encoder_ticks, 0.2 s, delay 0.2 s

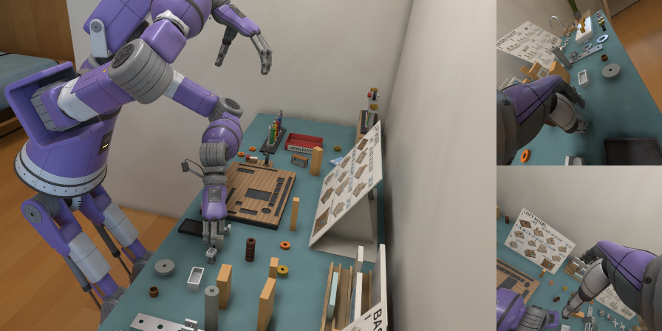R joints 140 20 -61 95 79 -115 69, 462 -26 1304, 0 0 -100, 100 0 0, 96, tips 15 -12 123, 21 106 124, 4 106 125, -13 107 122. L joints 87 19 -85 104 52 -56 19, 417 -116 850, 0 0 -100, -38 93 0, 26, tips 15 -27 124, 23 -67 126, 6 -67 125, -10 -40 66. Torso joints 432. Base. Camera 721 -963 1552, -21 86 -47, 96 27 6
3640,2278,1359,3130,2948,736,2837,96,15,-12,123,21,106,124,4,106,125,-13,107,122,3038,2270,1077,3231,2635,1413,2260,26,15,-27,124,23,-67,126,6,-67,125,-10,-40,66,432,0,0,2048

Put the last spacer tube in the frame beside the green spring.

3640,2278,1359,3130,2948,736,2837,96,15,-12,123,21,106,124,4,106,125,-13,107,122,3034,2269,1075,3226,2633,1419,2253,24,15,-29,124,23,-64,126,6,-65,125,-10,-40,66,432,0,0,2048
